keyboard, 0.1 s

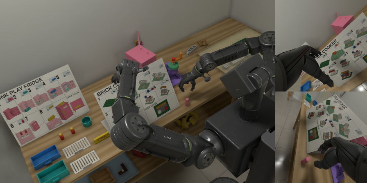R 162 1057 1051, 0 100 0, -100 0 6, 32, tips 12 17 105, 20 61 106, 5 61 105, -8 34 55, -18 32 50. L -144 839 883, 0 100 0, 54 0 -84, 81, tips 13 10 103, 18 -89 104, 3 -90 105, -11 -90 102, -24 -88 86. Base. Camera 1178, -7 70 71, 99 10 0

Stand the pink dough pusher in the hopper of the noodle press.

R> f8 s1 q1 x1
